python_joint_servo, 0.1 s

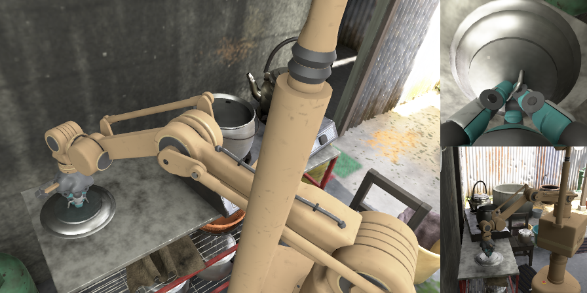R joints -67 81 122 4 93 30, 301 682 95, -8 -2 -100, 79 61 -8, 0, tips 0 -11 120, 8 5 119, -7 4 118. Torso joints 135. Camera -303 240 875, 78 5 -63, 15 -98 10
arm.servo_j([-1.173, 1.407, 2.129, 0.067, 1.621, 0.518])
arm.gripper.move(0.000)
arm.move_thumb(0.000, -0.011, 0.120)
arm.move_index(0.008, 0.005, 0.119)
arm.move_middle(-0.007, 0.004, 0.118)
torso.move(0.135)

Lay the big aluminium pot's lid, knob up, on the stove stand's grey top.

arm.servo_j([-1.173, 1.434, 2.138, 0.067, 1.620, 0.518])
arm.gripper.move(0.009)
arm.move_thumb(0.001, 0.014, 0.097)
arm.move_index(-0.011, -0.010, 0.099)
arm.move_middle(0.008, -0.007, 0.103)
